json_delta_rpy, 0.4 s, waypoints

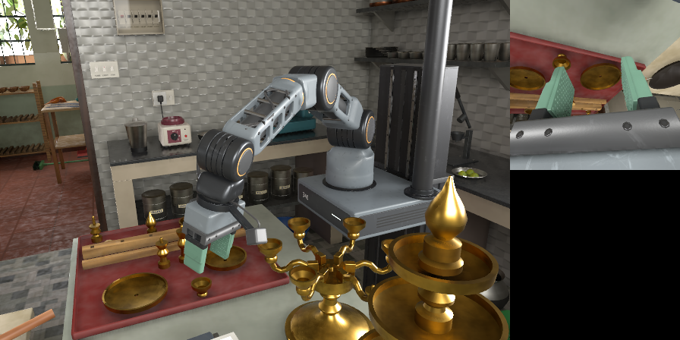R 588 340 177, 19 -13 -97, 83 55 9, 57. Base. Camera 727 946 528, -34 -89 -31, -93 37 -3

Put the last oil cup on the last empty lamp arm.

{"arm": {"position": {"x": 3.9, "y": -98.4, "z": -40.0}, "rotation": {"roll": 6.2, "pitch": 7.7, "yaw": -17.5}}}
